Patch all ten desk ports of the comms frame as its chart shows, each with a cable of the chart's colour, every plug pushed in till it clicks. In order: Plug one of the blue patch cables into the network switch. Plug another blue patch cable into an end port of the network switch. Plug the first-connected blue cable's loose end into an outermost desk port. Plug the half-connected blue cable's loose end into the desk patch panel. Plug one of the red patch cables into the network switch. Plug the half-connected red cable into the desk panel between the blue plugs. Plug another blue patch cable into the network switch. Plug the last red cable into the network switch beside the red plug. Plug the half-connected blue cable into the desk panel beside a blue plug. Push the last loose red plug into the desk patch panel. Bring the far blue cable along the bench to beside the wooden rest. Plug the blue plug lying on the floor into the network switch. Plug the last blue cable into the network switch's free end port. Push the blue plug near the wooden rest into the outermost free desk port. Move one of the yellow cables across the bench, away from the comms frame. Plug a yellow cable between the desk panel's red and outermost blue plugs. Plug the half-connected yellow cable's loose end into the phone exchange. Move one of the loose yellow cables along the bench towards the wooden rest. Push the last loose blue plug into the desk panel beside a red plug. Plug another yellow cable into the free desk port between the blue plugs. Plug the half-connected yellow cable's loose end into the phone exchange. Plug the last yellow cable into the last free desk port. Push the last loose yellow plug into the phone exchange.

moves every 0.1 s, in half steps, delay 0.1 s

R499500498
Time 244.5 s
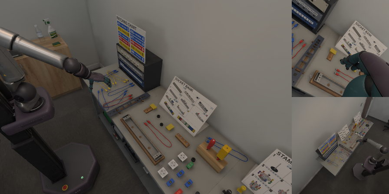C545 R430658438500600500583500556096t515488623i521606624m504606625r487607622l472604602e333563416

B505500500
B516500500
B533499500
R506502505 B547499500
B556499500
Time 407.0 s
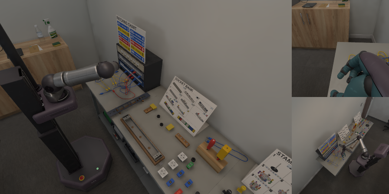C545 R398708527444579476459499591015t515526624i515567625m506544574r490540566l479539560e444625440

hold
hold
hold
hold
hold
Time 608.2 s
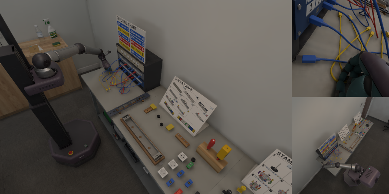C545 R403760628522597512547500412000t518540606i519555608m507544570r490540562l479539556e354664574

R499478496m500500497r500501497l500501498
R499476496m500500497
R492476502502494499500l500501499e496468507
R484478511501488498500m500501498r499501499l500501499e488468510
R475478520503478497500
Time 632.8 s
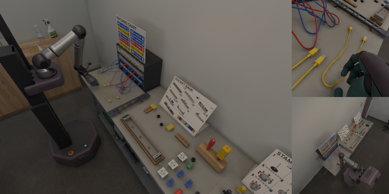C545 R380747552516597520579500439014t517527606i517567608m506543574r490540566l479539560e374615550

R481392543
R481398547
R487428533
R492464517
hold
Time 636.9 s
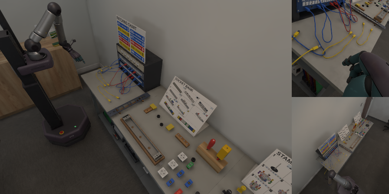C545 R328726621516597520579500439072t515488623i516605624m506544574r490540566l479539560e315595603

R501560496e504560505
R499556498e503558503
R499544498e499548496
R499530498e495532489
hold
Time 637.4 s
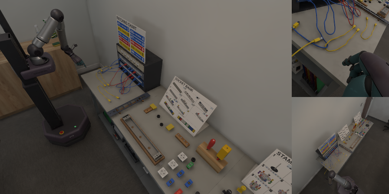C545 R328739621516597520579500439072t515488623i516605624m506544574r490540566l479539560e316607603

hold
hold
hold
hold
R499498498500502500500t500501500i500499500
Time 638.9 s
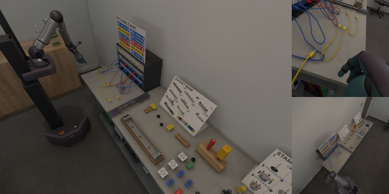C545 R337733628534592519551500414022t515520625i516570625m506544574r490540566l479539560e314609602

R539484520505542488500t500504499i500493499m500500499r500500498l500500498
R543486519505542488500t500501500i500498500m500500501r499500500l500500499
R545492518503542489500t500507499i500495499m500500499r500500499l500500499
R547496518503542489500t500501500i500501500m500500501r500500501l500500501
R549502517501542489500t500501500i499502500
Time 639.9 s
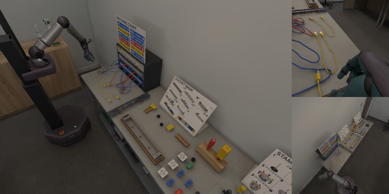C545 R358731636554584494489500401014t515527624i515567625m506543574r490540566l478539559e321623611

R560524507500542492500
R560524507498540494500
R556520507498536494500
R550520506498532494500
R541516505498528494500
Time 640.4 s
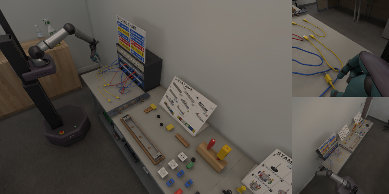C545 R372736638553581476459500409014t515527624i515567625m506543574r490540566l478539559e327640615

R537514504499524496500
R530510502499520498500
R523508500499514498500
R512504499499508498500
hold
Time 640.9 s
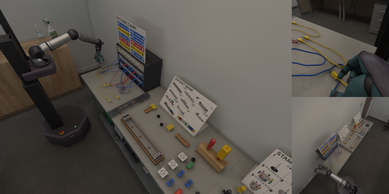C545 R379739638549580465443500418014t515527624i515567625m506543574r490540566l478539559e330653617

hold
R499498498
hold
R498496494
R494480479
R490458459500498500500
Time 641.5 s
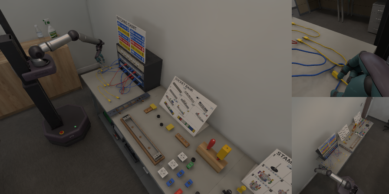C545 R380739638549579465442500419014t515527624i515567625m506543574r490540566l478539559e330654617

R487434435500494500500
R484418417500492500500
R488414401500492500500
R497418390500494500500
R511432382500494500500
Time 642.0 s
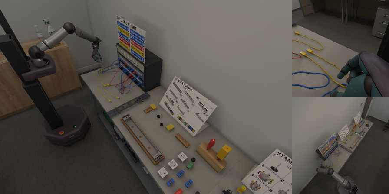C545 R377725623552579467446500416014t515527624i515567625m506543574r490540566l478539559e331633607

R524448376500494500500
R538466374
R550480373501496502500
R559490372e508472441
R561496374500496500500e509480445
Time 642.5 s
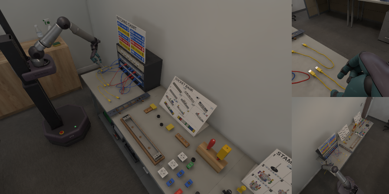C545 R385716597553579470449500414014t515527624i515567625m506543574r490540566l478539559e330616591

R562498376
R560500376500496500500
R560498376500496500500
R560498376500496500500
R560498376500496500500
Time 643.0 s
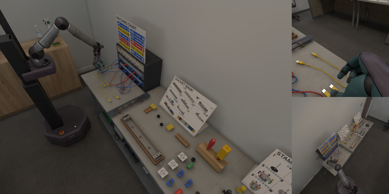C545 R398716570553580471452500412014t515527624i515567625m506543574r490540566l478539559e332613578

R562500376500496500500
R562508378
R563520381499496498500
R563538388499496498500
R561554395
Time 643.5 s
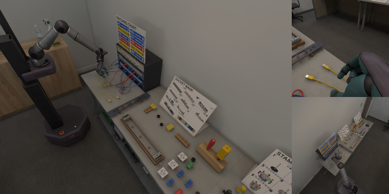C545 R412718544554580472454500411014t515527624i515567625m506543574r490540566l478539559e337615566

R557572408
R554582420500498500500
R548586436
R541580446
R533570457
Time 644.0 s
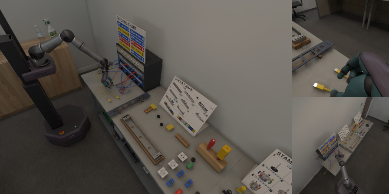C545 R425736525554580473455500411014t515527624i515567625m506543574r490540566l478539559e348633557

R527560465
R521548473
R515536479
R509520487
hold
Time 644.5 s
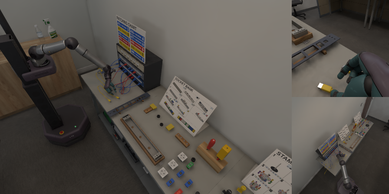C545 R430746519554580473455500411014t515527624i515567625m506543574r490540566l478539559e351643555

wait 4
R496498501
R497498503
hold
hold
hold
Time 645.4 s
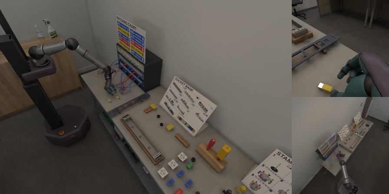C545 R431746519554580473455500410014t515527624i515567625m506543574r490540566l478539559e351644555

R507516496500506500500
R519532492500512500500
R524546489500512500500
R526544488499508498500
R518534489499504498500
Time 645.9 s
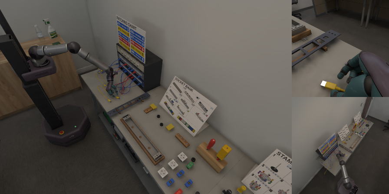C545 R434752518552580470450500413014t515527624i515567625m506543574r490540566l478539559e353652554

R514524492
R507512494
hold
Rt499499500
hold
hold
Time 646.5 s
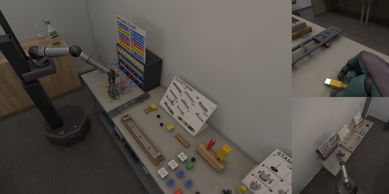C545 R436756516553579469449500414013t516527624i515567625m506543574r490540566l478539559e354660554

Rt499504500i500497500
hold
Ri500496500
Rt499504500i500496500
Ri500496500
Rt499504500i500496500
Rt499504500i500496500
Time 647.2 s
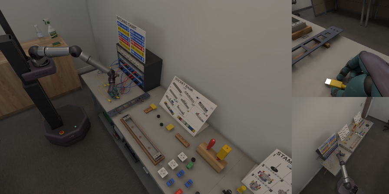C545 R436756516553579469449500414007t516531624i515562625m506543574r490540566l478539559e354660554

Rt499504500i501495500
Rt499500500i501497500
Rt499505498i501495498m500500499
Rt499511496i501490496m500500497r500500497l501500497
Rt500516495i502486495
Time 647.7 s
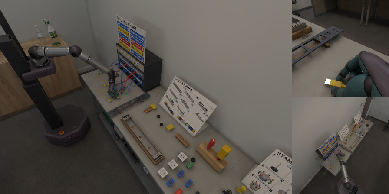C545 R436756516553579469449500414003t517533625i516559626m506543574r490540566l478539559e354660554

Ri502487495m500500497r500500497
Rm500500497r500500497l501501498
Rt500514495m500500497l501501498
Rm500500497r500500497l500500498
Rm500500497r500500497l500500498
hold
R496490501i502487495m500500497r500501498l500501498
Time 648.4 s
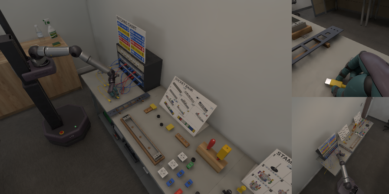C545 R436756516553579469450500414002t517535624i516558625m506544567r490540559l479540554e354660554

R498472501500498500500
R500442500500492500500t500512496i502489496m500500497r500501498l500501498
R502412499500482500500t500507498i501493498m500501498r500501498
R502392501500472500500t500506499i501494499e476388497
R503382503500464500500r499502500
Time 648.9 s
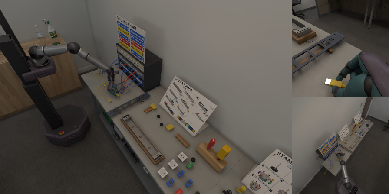C545 R437746516555579473455500411002t516534624i516559625m506545563r490541556l478541551e353652553

R509384508500460500500t500508498i501492498l500500501
R514392513500456500500t501506498i501493498
R521404521499456498500m500500501
R529414529499454498500
R536422537499456498500t500506498
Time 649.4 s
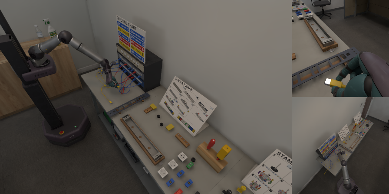C545 R440723520561579490484500401003t516534624i516559626m506545563r490543557l478541552e345628551

R542430544500454500500
R546438549500456500500
R551444552500454500500
R556452557500456500500
R562464563500454500500t501507498i501493497m500500501r500499501
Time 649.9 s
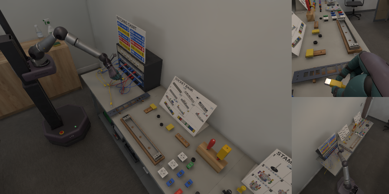C545 R451710530560579511518500402003t516534624i516559626m506545564r490543557l478541552e340620548

R565488566500458500500t500506499
R570516567501462502500t501508498i501493497r500500499
R567538564501472502500t501510497i501491497m500500499
R561548557499480502500t501511496i501490497l500500499
R549546548498486501500t501512496i502489496m500500498
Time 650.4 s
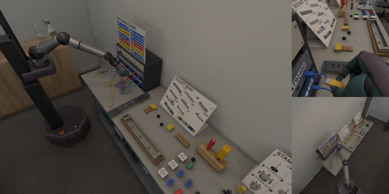C545 R465711545553580527544500410002t516534624i516559625m507545564r490542557l478541552e344628544

R541540542498490501500t501513496i502487496r500501499
R534528532t501514496i503486495l501501500
R528520523t500509497i501490497
R520510517501498498500t500505498i500494498
Ri500494498m500500501r500500501l500499501
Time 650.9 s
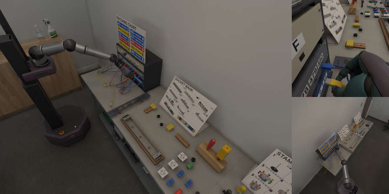C545 R474718553551581529549500413002t516535624i516559625m507545563r490543556l478542551e351643547

Rr500499501
Rm500500502
hold
hold
hold
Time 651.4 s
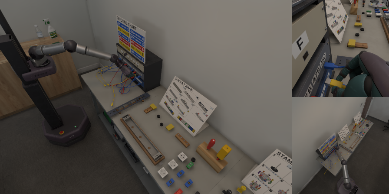C545 R475719554552580530550500413003t516534624i516559625m507545564r490542557l478541552e351645548

R506498507495498506500
R514498511494494508500
R515500514494494508500
R512500511
R509498510
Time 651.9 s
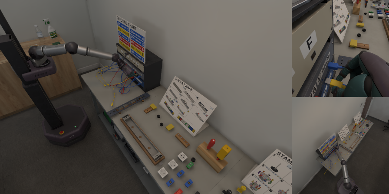C545 R477719555547583529552500415003t516534624i516559625m507545565r490542557l478541552e352650549

R507496508
hold
R501496502
hold
R498496501
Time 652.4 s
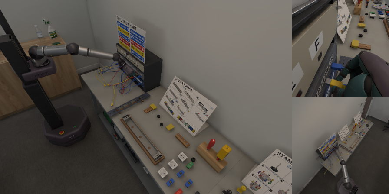C545 R479719556547583529553499415003t516534624i516559625m507545565r490542557l478541552e353653550

hold
hold
hold
R496496501t501508498i501492497r500500501
Rt502513497i502488496
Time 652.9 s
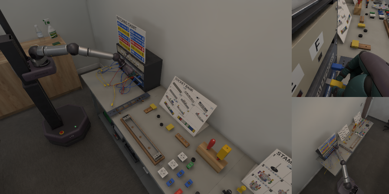C545 R479719556547583529553499415003t516534624i516559625m507545565r490542557l478541552e353653550

R496494501t502514496i502487495m500500499r500501499
R498496501l501501499
R501496504i502486495
R504498505m500500499r500500499
R505498509
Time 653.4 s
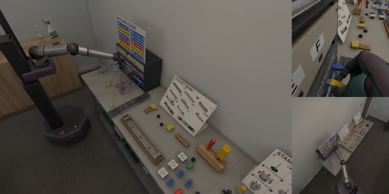C545 R479718556547583529553499415002t516535624i516559625m507545564r490543557l478542551e353653550

R506498513t502517494i503483494
R508498514t503520492i503480492
R509500516t504523491i504477490
R509500516t505525490i505474488
R509498516t506527488i506471486
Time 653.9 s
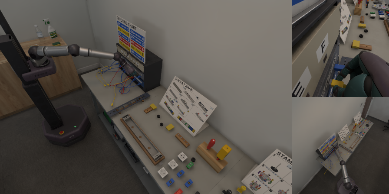C545 R480719557547584528552499415001t514536624i516559625m507545563r490543556l478542551e354657553

R510500520t506528487i505470484
R511500522t507528487
R509500522t508528487
Rt506528487i506470485
hold
